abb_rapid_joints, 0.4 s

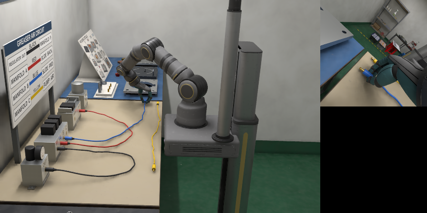R joints 32 51 -22 78 -13 77 139, 283 -378 839, -2 -7 -100, -100 3 2, 7, tips 12 30 104, 19 50 105, 4 49 105. Torso joints 519. Base. Camera 195 1597 1558, 0 -94 -35, -100 -1 3
MoveAbsJ [32.2,51.3,-21.8,78.4,-13.4,77.0,139.1], vmax, fine, tool0;
g_MoveTo 7.0;
Set_thumb [12.1,29.7,104.3];
Set_index [19.3,50.0,105.4];
Set_middle [4.1,48.6,104.7];
Set_torso [518.8];
Set_base [0.0,0.0,0.0];

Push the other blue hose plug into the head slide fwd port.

MoveAbsJ [25.2,40.0,-19.7,88.6,-19.5,76.0,138.0], vmax, fine, tool0;
g_MoveTo 0.0;
Set_thumb [14.8,52.5,94.3];
Set_index [17.4,37.8,100.5];
Set_middle [4.2,38.6,99.8];
Set_base [0.1,0.0,0.0];
